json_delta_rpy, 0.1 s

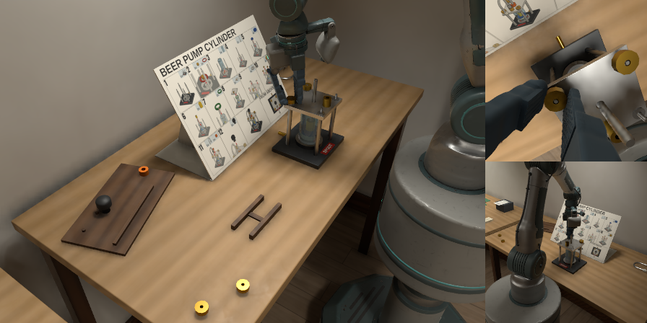R 418 124 159, -8 -11 -99, -61 -78 13, 23. Base. Camera -100 908 695, 52 -58 -62, -75 -66 0

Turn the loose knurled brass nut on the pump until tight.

{"arm": {"position": {"x": -0.5, "y": 0.7, "z": 0.0}, "rotation": {"roll": 0.0, "pitch": 0.1, "yaw": -4.0}, "grip": 0.15}}
